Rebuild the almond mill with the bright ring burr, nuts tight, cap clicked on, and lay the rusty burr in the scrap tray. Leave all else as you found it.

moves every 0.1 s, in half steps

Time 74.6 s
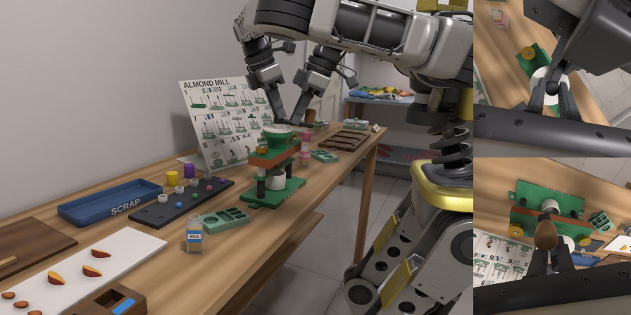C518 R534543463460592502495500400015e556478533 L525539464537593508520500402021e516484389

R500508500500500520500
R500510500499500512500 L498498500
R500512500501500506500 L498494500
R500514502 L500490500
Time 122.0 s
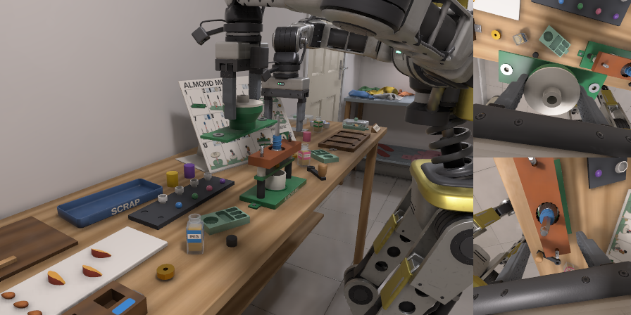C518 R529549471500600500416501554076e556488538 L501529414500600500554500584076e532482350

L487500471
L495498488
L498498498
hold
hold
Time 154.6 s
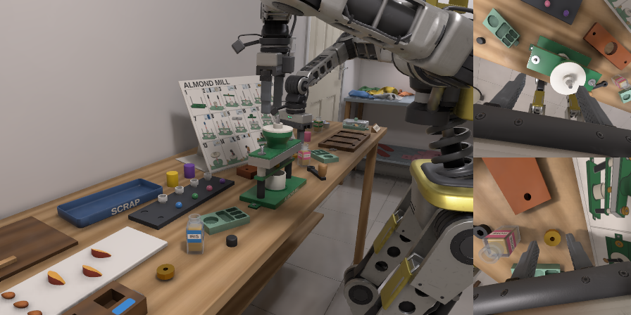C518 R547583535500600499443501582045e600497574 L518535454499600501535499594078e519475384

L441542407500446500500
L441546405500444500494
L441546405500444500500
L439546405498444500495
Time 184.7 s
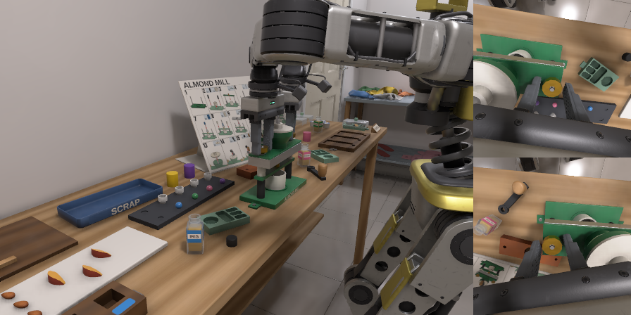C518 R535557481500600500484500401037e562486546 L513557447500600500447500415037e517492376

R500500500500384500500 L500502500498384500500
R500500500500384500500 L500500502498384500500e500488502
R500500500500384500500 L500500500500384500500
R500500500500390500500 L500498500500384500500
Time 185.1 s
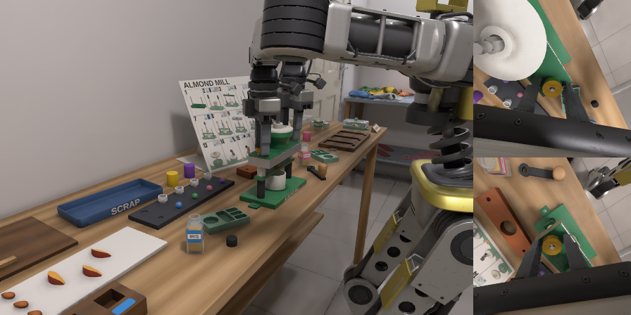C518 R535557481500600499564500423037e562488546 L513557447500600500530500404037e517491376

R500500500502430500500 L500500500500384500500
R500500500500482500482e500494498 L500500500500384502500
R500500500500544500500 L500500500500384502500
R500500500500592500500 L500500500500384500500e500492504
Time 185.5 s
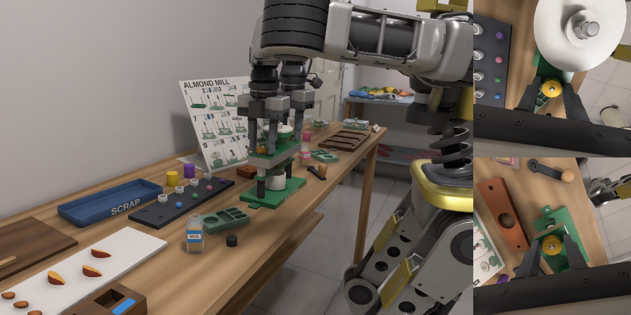C518 R535557481500600500562500421037e562488546 L513557447500600500592500460037e517491376

R500500500500612500500 L500500500500384500500
R500500500500616500500 L500500500500384500500
R500500500500616500500 L500500500500384500500
R500500500500616500500e502486498 L500500500500382500500e500490504
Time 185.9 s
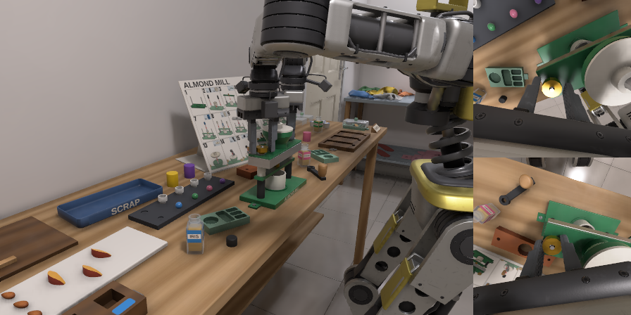C518 R535557481500600500492500400027e562487546 L513557447500600500594500533037e517490376

R500500500500616500500 L500500500500382500500
R500500500500616500500 L500500500498384500500
R500500500500616500500 L500500500498384500500
R500498500500616500500e502486498 L500500500500384502500e502490502
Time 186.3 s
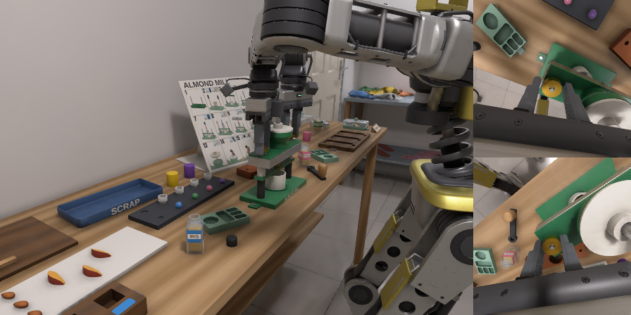C518 R535557481500600500419500441027e561484545 L513557447501600500536500593037e517488377

R500498500500618500500 L500500500500384502500
R500498500500618500500 L500498500500384500500
R500498500498616500500e502486496 L500500500500384500500
R500498502498616500500 L500500500498384500500
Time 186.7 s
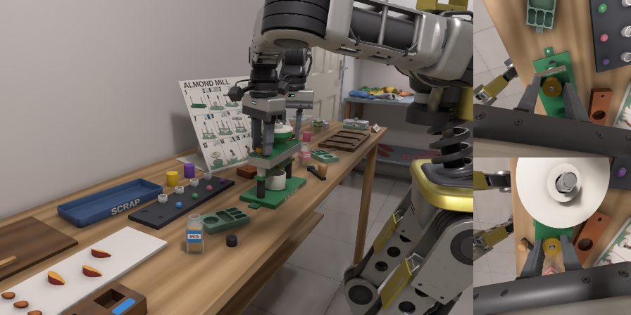C518 R535557481500600500406500533027e562482544 L513557447500600500444500583037e517486377

R502498502500616500500 L500500500498384500500e501488506
R502498500500616500500 L500500500500392500500
R502498500500616500500 L500500500500432500500
R502498500500616500500e504480496 L502500500500482500482
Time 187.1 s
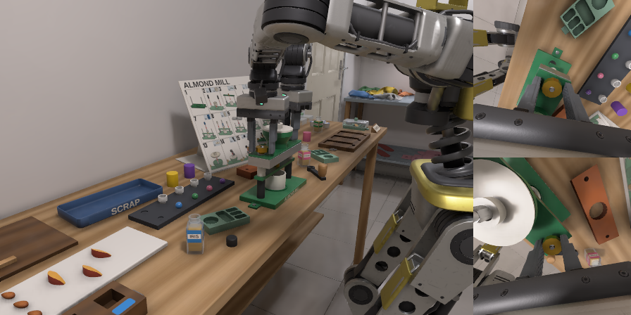C518 R535557481500600500453500588027e562479543 L513557447500600500407500536037e518485377

R502498500500616500500 L500500500500542500500
R502498500500616500500 L500500500500590500500
R502498500500618500500 L500500500500612500500e500502496
R502498500500618500500 L500500500500616500500
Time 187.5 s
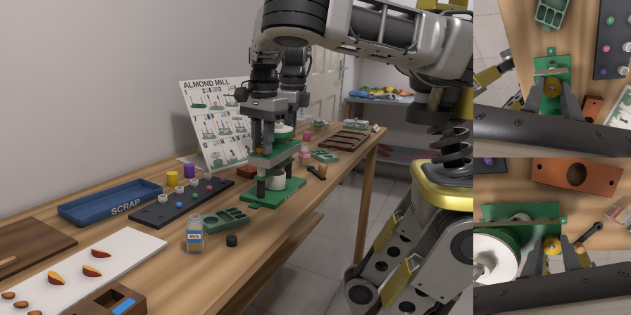C518 R535558481500600500547500588027e562475542 L513557447500600500446500584027e517486377

R502498500500616500500e503476490 L500498500500616500500
R502498500498616500500 L500498500500614500500
R502498500498616500500 L500498500500614498500
R502498500500608500500 L500498500500616498490
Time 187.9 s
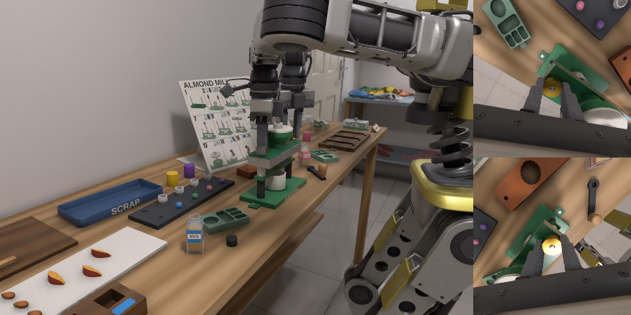C518 R535558481500600500597500523027e563471540 L513557447500600499527501596027e517487377

R502498500500568500500 L500498500500616498500e500504498
R502498500500518500510 L500498500502616498500
R502498500500460500500 L500498500502614498500
R500498500500414500500e499510508 L500498500502614498500
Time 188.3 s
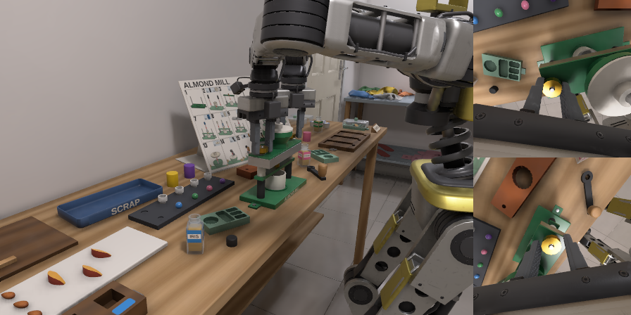C518 R535557481500600500597500525037e563471539 L513557447500600500590500543027e517489377

R498500500500392500500 L500498500500616498500
R498500498500388500500 L500498500500616498500e500500498
R500500500500388500500 L500498500500616498500
R500500500500388500500 L500498500500616498500
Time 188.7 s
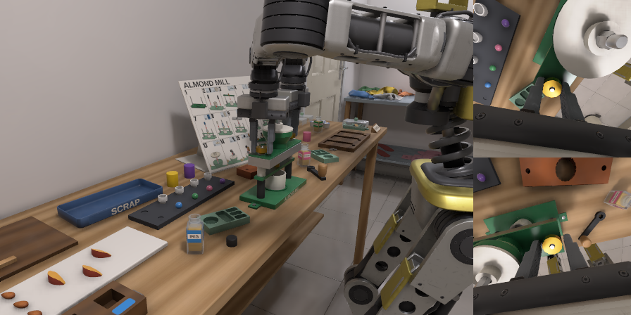C518 R535557481500600500547500588037e562474541 L513557447500600500592500461027e517490376

R500502500500388500500 L500498500500616498500
R500500500500396502500e501512506 L500498500500616498500
R500500502500434502500 L500498500500618498500e500500500
R500500500500482500482 L502498500500622500490
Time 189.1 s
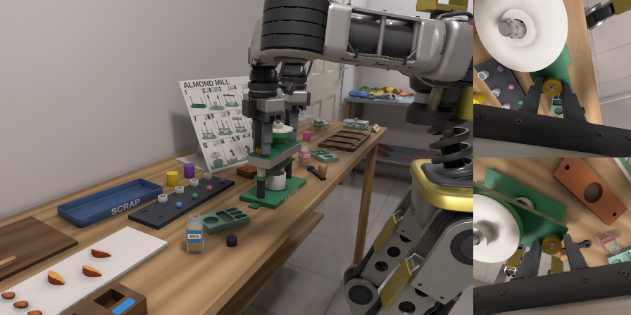C518 R535557481499600500489500599037e562477543 L513557447500600500533500406030e517491376

R500500500500542500500 L502500500500622500500
R500500500500586500500 L502500500500618498500
R500500500500608500500 L500500500500616498500e500500500
R500500500500612500500e501480488 L500500500500612500500
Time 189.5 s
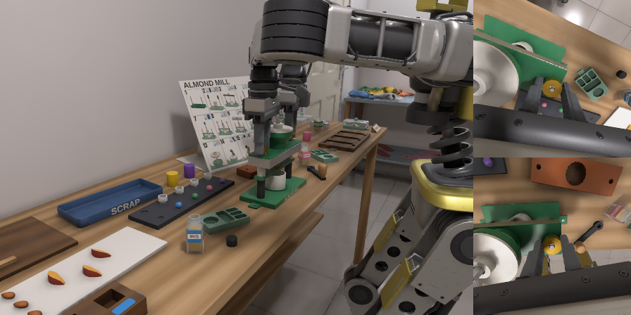C518 R535557481500600500548500588028e562476542 L513557447500600500450500413030e517492376

R500500500498614500500 L500500500500572500500
R500500500500614500500 L500500500500528500500
R500500500500614498500 L500500500
R500500502500604500500e503478488
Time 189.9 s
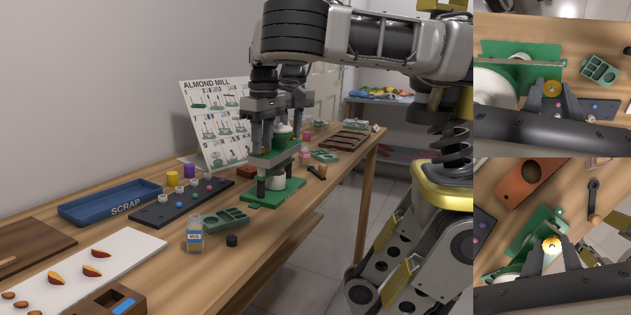C518 R535557481500600500597500526029e563472540 L513557447500600500432500426027e517492376

R500500500500566500500
R502498500500528500500
hold
hold
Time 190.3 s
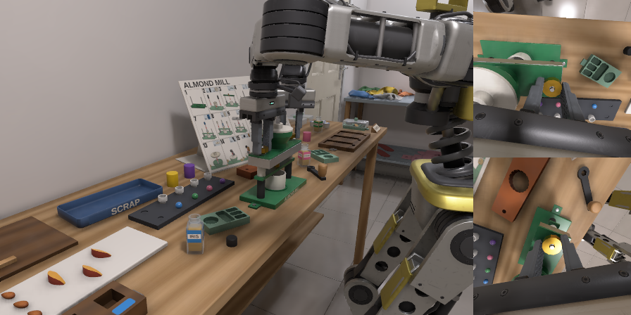C518 R535557481500600500600500506029e563470539 L513557447500600500432500426027e517492376

R500500500500500500510 L500500500500498500512
hold
hold
R500498500
R500496500 L500496500
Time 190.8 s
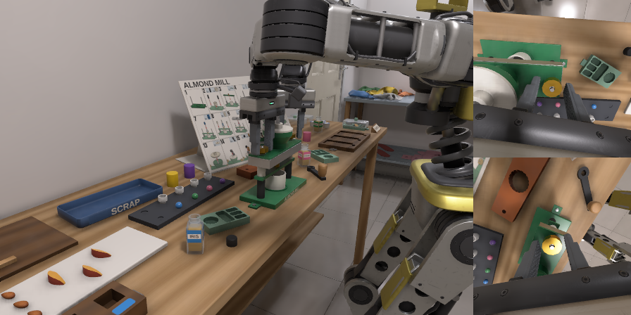C518 R535557481500600500600500506039e563470539 L513557447500600500433500426039e517492376

R500480500 L500478500
R500460500 L500458498
R502436500 L499440494500492500500
R502418500 L495438486500480500500
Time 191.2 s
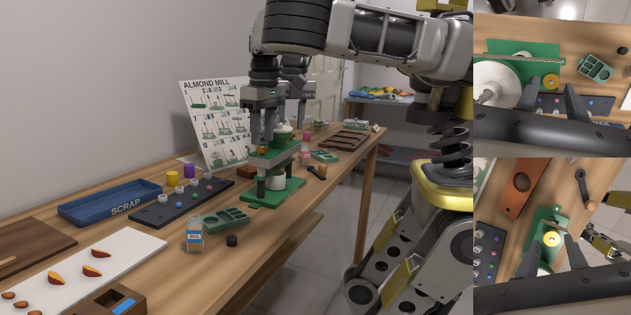C518 R535551481500600500600500506039e566466540 L513551447500600500433500426039e518489375

R502414502 L487470467498452500500
R509426505 L479508448498424500500
R522474516500496498500 L476532434500406500500
R536528525500494498497 L475536428500398500500e526512435
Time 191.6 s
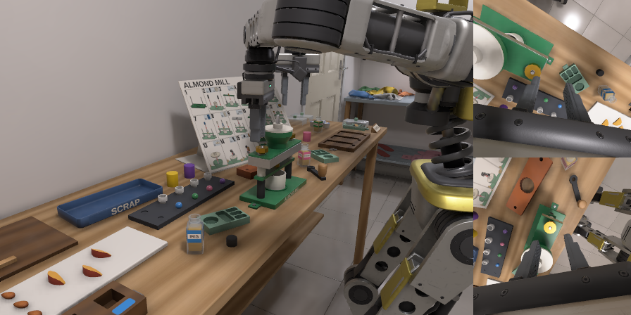C518 R537535482500600500600500507039e572461543 L509548437500600500479500402039e521489366

R543572532500492500500 L473538426500396500500e529510441
R547594534500490500500 L471538428500394500500
R549604534500490500500 L473538428500394500500
R549604534500490500500e496538522 L473538426498394500500
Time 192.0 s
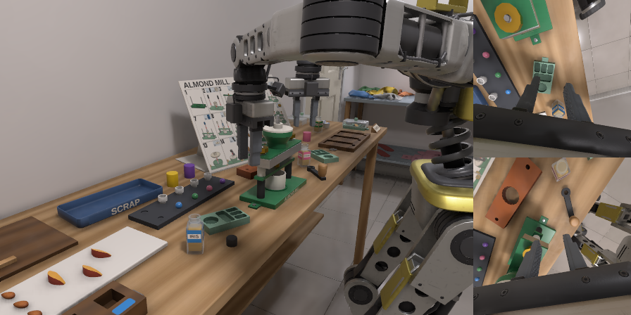C518 R547554489500600500599500514036e573468550 L504556421500600500554500416039e527492353

R549604536500492500500 L473538426498394500500
R547598534500492500500e497570532 L473538428500396500500
R536576525500492500500e503578538 L474540430500398500500
R524550516e507564530 L476544436498408502500
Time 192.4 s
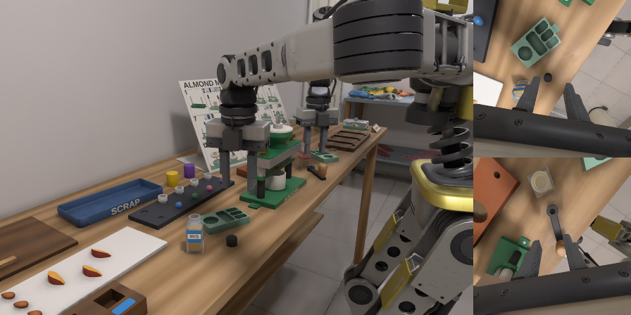C518 R557574496500600499598500520036e572481556 L498564405501600500598499478039e534496344

R511522507e505534516 L484562455498438502500
R504506504 L492578479500468500500
L497572494500488500500
L498554498
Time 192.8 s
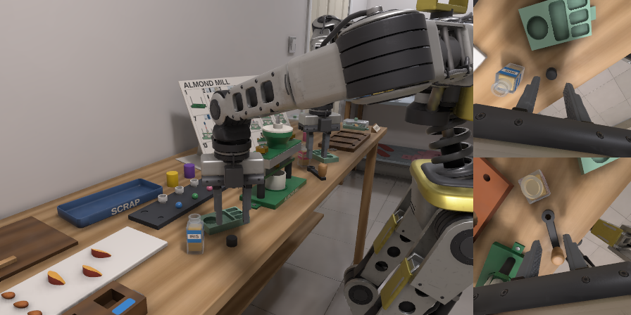C518 R558577497500600500598500521036e573486558 L496579399501600500600499509039e535501343

L500528500
L500510502
hold
L500500500
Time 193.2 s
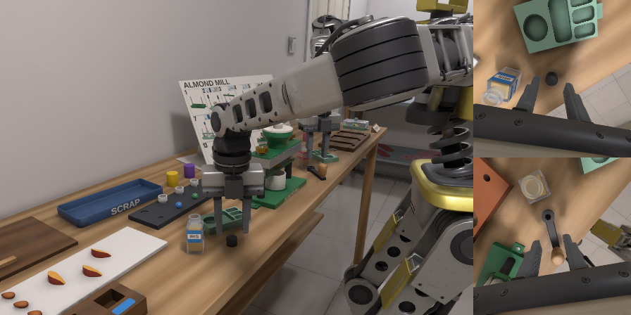C518 R558577497500600500598500521036e573486558 L496583399500600500600500509039e534502344

R498502500 L500502500
R498514500e498522502 L500512500
R500528500500498500500e499542508 L498526500
R500542502e501556510 L498532500
